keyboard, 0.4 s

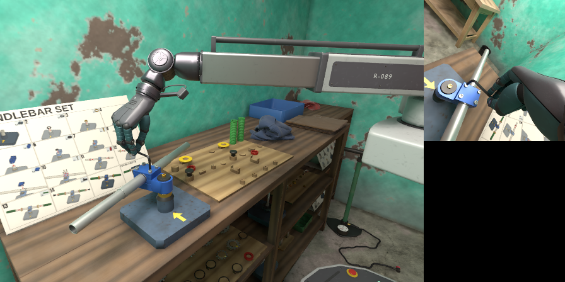R -195 251 590, -9 99 7, -56 1 -83, 0, tips 16 40 122, 25 56 121, 7 54 122, -8 29 64, -17 31 57. Base. Camera 433, 1 36 93, 100 -2 0

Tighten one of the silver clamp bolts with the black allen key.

> a1 f1 q2 x1
